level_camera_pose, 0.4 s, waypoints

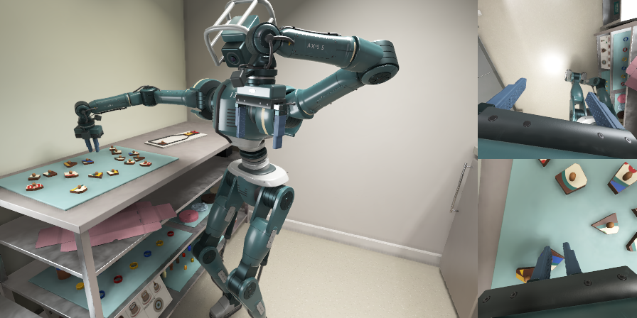R -700 405 1280, -1 98 22, 100 -1 7, 22. L 48 156 614, 0 100 0, -65 0 76, 110. Base. Camera 1335, 1 32 95, 100 -3 0
R325601570499598522600499507022 L512539404500600500435500576110 B500500500

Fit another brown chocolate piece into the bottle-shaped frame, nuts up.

R319604562497598520598500519022
